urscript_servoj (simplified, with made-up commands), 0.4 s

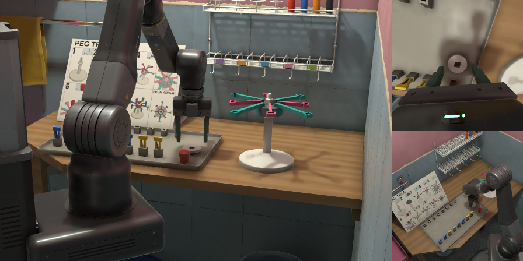R joints -44 38 99 0 44 -19, 421 256 51, 0 -1 -100, 89 -46 0, 68. Torso joints 421. Base. Camera -300 -1207 609, 43 85 -31, 90 -45 1
servoj([-0.7659, 0.6635, 1.7192, -0.0076, 0.7617, -0.3244])
rq_move(98)
set_torso([0.421])
set_base([0.000, 0.000, 0.0000])

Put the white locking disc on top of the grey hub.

servoj([-0.7638, 0.6762, 1.7222, -0.0065, 0.7423, -0.3270])
